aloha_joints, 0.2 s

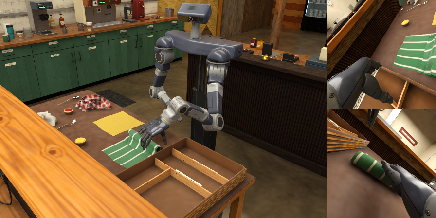R joints -87 -14 20 100 -60 -68 83, 384 -8 16, 47 0 -88, 88 0 47, 28, tips 56 104 74, 26 141 101, 4 153 102, -17 145 98, -40 123 85. L joints 32 46 -30 83 43 -89 -26, 577 223 172, 0 0 -100, -82 58 0, 94, tips 15 8 124, 21 -102 126, 4 -101 126, -13 -102 122, -27 -97 106. Torso joints 649. Base. Camera 1403 1121 964, -63 -64 -44, -71 70 0
[0.561, 0.797, -0.532, 1.446, 0.757, -1.552, -0.454, 0.98, 0.015, 0.008, 0.124, 0.021, -0.102, 0.126, 0.004, -0.101, 0.126, -0.013, -0.102, 0.122, -0.027, -0.097, 0.106, -1.511, -0.243, 0.349, 1.744, -1.044, -1.185, 1.447, 0.29, 0.056, 0.104, 0.074, 0.026, 0.141, 0.101, 0.004, 0.153, 0.102, -0.017, 0.145, 0.098, -0.040, 0.123, 0.085, 0.649, 0.000, 0.000, 0.000]

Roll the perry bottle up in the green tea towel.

[0.561, 0.797, -0.532, 1.447, 0.757, -1.553, -0.453, 0.97, 0.015, 0.007, 0.124, 0.021, -0.102, 0.126, 0.004, -0.101, 0.126, -0.013, -0.102, 0.122, -0.028, -0.101, 0.104, -1.506, -0.240, 0.351, 1.711, -1.054, -1.163, 1.473, 0.29, 0.055, 0.104, 0.074, 0.026, 0.142, 0.099, 0.004, 0.153, 0.101, -0.017, 0.145, 0.097, -0.040, 0.123, 0.085, 0.649, 0.000, 0.000, 0.000]
